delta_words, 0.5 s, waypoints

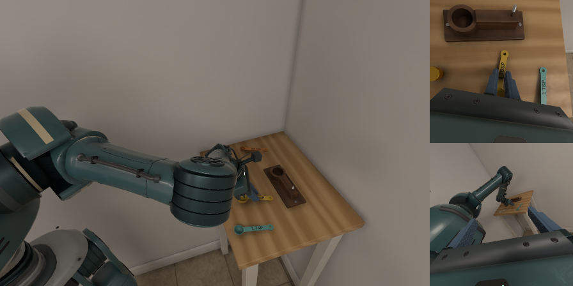R -347 266 -78, 63 12 77, 70 33 -63, 110. L 79 606 444, 50 86 -1, -1 0 -100, 14. Base. Camera 631, -5 64 76, 100 8 0

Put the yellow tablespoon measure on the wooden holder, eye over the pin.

L up 10 tipleft 1 close 8 B500500500
